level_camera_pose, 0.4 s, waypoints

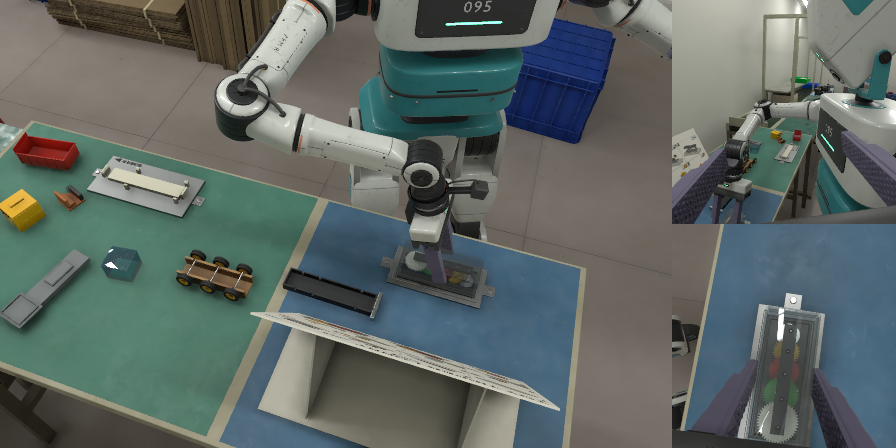R 209 930 622, 26 96 -9, -32 0 -95, 59. L 500 500 782, -100 10 3, 1 -20 98, 128. Camera 982, 0 79 61, 100 -1 0
R552732406526596491468500405059 L625625446400510503501480598128

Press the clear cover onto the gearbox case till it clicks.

R552736406526596491468500405049
